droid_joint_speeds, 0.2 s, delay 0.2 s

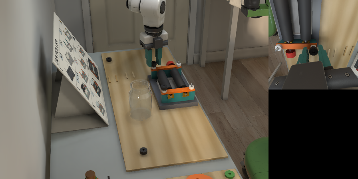R joints 57 94 -94 114 -88 85 130, 718 -1 98, 0 0 -100, 96 29 0, 29. Torso joints 325. Base. Camera 884 1283 796, -6 -84 -54, -100 8 -3

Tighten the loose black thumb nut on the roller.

[-0.01, -0.10, 0.04, 0.00, -0.08, 0.08, -2.08, 0.69, 0.016, 0.000, 0.000, 0.00]
